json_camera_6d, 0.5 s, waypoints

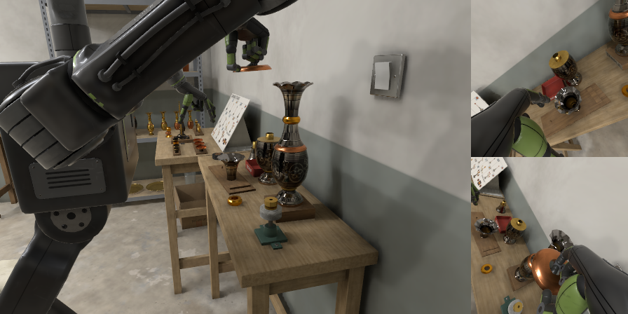R 21 -192 673, 5 94 33, 65 -28 70, 15, tips 17 26 106, 17 67 108, 6 45 64, -10 42 57, -22 41 52. L -139 -133 1057, -1 96 29, -93 10 -36, 96, tips 15 12 123, 24 -106 124, 6 -106 125, -9 -40 66, -22 -39 60. Base. Camera 429, -2 -96 -30
{"right": {"position": [0.021, -0.192, 0.673], "rotation": [-0.755, -0.178, 0.632, 0.654, -0.282, 0.702], "gripper": 0.015, "thumb": [0.017, 0.026, 0.106], "index": [0.017, 0.067, 0.108], "middle": [0.006, 0.045, 0.064], "ring": [-0.010, 0.042, 0.057], "little": [-0.022, 0.041, 0.052]}, "left": {"position": [-0.139, -0.133, 1.057], "rotation": [0.376, 0.275, -0.885, -0.926, 0.097, -0.364], "gripper": 0.096, "thumb": [0.015, 0.012, 0.123], "index": [0.024, -0.106, 0.124], "middle": [0.006, -0.106, 0.125], "ring": [-0.009, -0.040, 0.066], "little": [-0.022, -0.039, 0.060]}, "base": [0.000, 0.000, 0.000]}

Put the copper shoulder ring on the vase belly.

{"right": {"position": [0.021, -0.192, 0.673], "rotation": [-0.755, -0.178, 0.632, 0.654, -0.282, 0.702], "gripper": 0.000, "thumb": [0.017, 0.029, 0.104], "index": [0.018, 0.062, 0.106], "middle": [0.006, 0.045, 0.064], "ring": [-0.010, 0.041, 0.058], "little": [-0.022, 0.041, 0.052]}, "left": {"position": [-0.139, -0.133, 1.057], "rotation": [0.377, 0.275, -0.885, -0.926, 0.097, -0.364], "gripper": 0.095, "thumb": [0.016, 0.012, 0.123], "index": [0.024, -0.105, 0.125], "middle": [0.005, -0.106, 0.125], "ring": [-0.010, -0.040, 0.065], "little": [-0.021, -0.039, 0.059]}, "base": [0.000, 0.070, 0.000]}
